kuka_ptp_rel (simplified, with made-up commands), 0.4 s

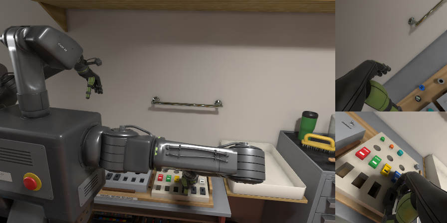R joints 73 83 -110 117 31 -33 62, 399 -359 45, 0 0 -100, 99 11 0, 22, tips 16 21 107, 16 73 108, 6 44 65, -10 41 58, -21 40 53. L joints 103 36 -69 97 71 -98 55, 529 147 427, 0 0 -100, -100 0 0, 96, tips 15 12 123, 21 -106 124, 4 -106 125, -13 -107 122, -28 -104 102. Torso joints 463. Base. Camera -393 -434 681, 93 20 -31, 22 -98 3

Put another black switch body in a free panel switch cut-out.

R: PTP_REL {A1 3.33, A2 0.96, A3 3.09, A4 6.25, A5 5.57, A6 -7.41, A7 -2.78}
R: GRIP(7.6)
R: SET_middle({middle_x 0.0, middle_y 1.0, middle_z -3.2})
R: SET_ring({ring_x -0.9, ring_y 0.8, ring_z -0.7})
R: SET_little({little_x -0.4, little_y 1.0, little_z -1.3})
L: PTP_REL {A1 -0.06, A2 -0.03, A3 -0.03, A4 -0.18, A5 -0.04, A6 0.10, A7 -0.13}
